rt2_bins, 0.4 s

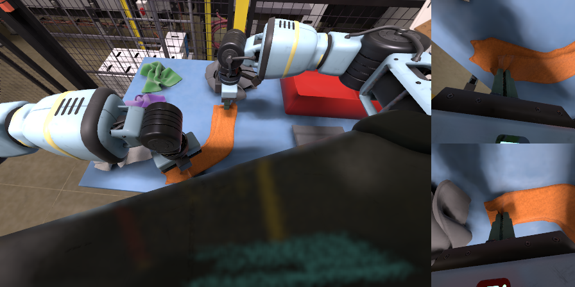R 530 -174 58, 0 1 -100, -95 32 1, 3. L 342 29 57, 0 -1 -100, 25 -97 1, 3. Base. Head -17 63. Camera 175 -18 489, 43 -14 -89, -30 -95 0

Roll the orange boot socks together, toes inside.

0 132 139 115 128 128 128 250 132 138 115 128 128 128 252 128 128 128 128 128
